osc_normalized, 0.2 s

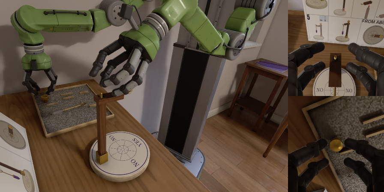R 569 -376 64, 0 0 -100, -78 63 1, 26, tips 19 -21 147, 18 21 147, -18 21 147, -18 -21 147. L 627 24 258, 74 -21 -64, -27 -96 0, 37, tips 18 26 146, 18 -26 147, -18 -26 147, -18 26 147. Camera 882 277 430, -74 -45 -49, -56 82 10

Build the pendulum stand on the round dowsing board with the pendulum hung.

[0.000, 0.000, 0.000, 0.000, 0.000, 0.000, 0.58, 0.000, 0.000, 0.000, 0.000, 0.000, 0.000, 0.000, 0.000, 0.000, 0.000, 0.000, 0.000, -0.032, 0.006, 0.083, 0.000, 0.000, 0.000, 0.42, 0.000, 0.000, 0.000, 0.000, 0.000, 0.000, 0.000, 0.000, 0.000, 0.000, 0.000, 0.000]
